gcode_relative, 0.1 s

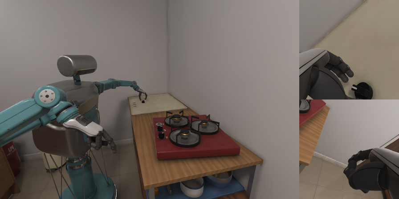R 403 -440 233, 0 0 -100, 99 -17 0, 0, tips 32 78 95, 29 110 121, 5 40 64. L 420 785 50, 0 0 -100, -91 -42 0, 46, tips 15 -16 125, 21 -78 125, 4 -77 125. Base. Camera 626 -828 529, -7 95 -29, 100 6 -5

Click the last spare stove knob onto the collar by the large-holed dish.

T2 G91 G1 X0.2 Y0.2 Z-5.9 A0.0 B0.0 C0.0 S46.8
